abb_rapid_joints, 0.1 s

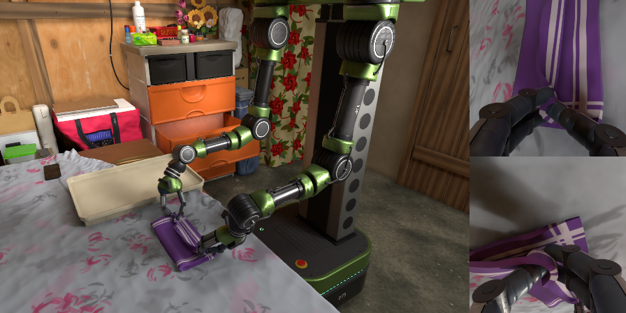R joints -2 3 86 16 -45 -156, 571 -111 500, 10 51 -85, -96 27 6, 0, tips 0 -3 145, 12 5 147, -12 7 147. L joints 1 5 83 24 -90 -22, 570 110 501, 57 -52 -63, -74 0 -67, 0, tips 0 5 144, 12 -3 147, -12 -3 147. Torso joints 368. Base. Camera 911 847 1192, -48 -77 -41, -85 53 0
T_ROB_R: MoveAbsJ [-2.0,3.2,86.0,15.9,-44.7,-156.4], vmax, fine, tool0;
T_ROB_R: g_MoveTo 0.0;
T_ROB_R: Set_thumb [0.0,-3.3,145.3];
T_ROB_R: Set_index [11.5,5.1,146.8];
T_ROB_R: Set_middle [-11.5,6.5,146.9];
T_ROB_L: MoveAbsJ [0.8,5.3,82.6,23.6,-90.5,-22.3], vmax, fine, tool0;
T_ROB_L: g_MoveTo 0.0;
T_ROB_L: Set_thumb [0.0,5.1,143.8];
T_ROB_L: Set_index [11.5,-2.6,147.4];
T_ROB_L: Set_middle [-11.5,-3.1,146.7];
Set_torso [368.2];
Set_base [0.0,0.0,0.0];

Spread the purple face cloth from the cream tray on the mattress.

T_ROB_R: MoveAbsJ [-2.1,2.6,86.8,15.8,-45.1,-156.0], vmax, fine, tool0;
T_ROB_R: Set_thumb [0.0,-12.3,144.3];
T_ROB_R: Set_index [11.5,13.1,145.8];
T_ROB_R: Set_middle [-11.5,12.5,145.9];
T_ROB_L: MoveAbsJ [0.8,4.6,83.7,23.5,-91.0,-22.0], vmax, fine, tool0;
T_ROB_L: Set_thumb [0.0,13.1,144.8];
T_ROB_L: Set_index [11.5,-12.6,146.4];
T_ROB_L: Set_middle [-11.5,-12.1,145.7];
Set_base [-0.1,0.0,0.0];
